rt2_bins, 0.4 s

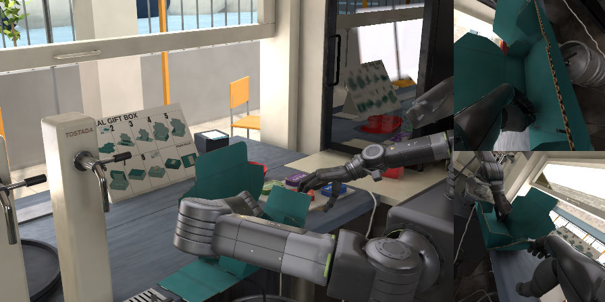R 518 -239 90, 29 37 -89, 57 68 47, 67, tips 15 6 125, 21 87 125, 4 87 126, -13 88 122, -27 89 109. L 569 89 26, 40 31 -86, -55 83 4, 0, tips 14 -40 125, 21 -52 125, 5 -53 125, -10 -43 56, -22 -41 51. Base. Camera -378 930 729, 70 -64 -31, -68 -73 -2

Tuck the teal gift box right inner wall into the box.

0 118 146 132 137 131 83 79 128 128 128 128 128 128 128 128 128 128 128 128 128 128 128 128 128 128 128 128 128 255 128 128 128 128 128 128 128 128 128 128 128 128 128 128 128 128 128 128
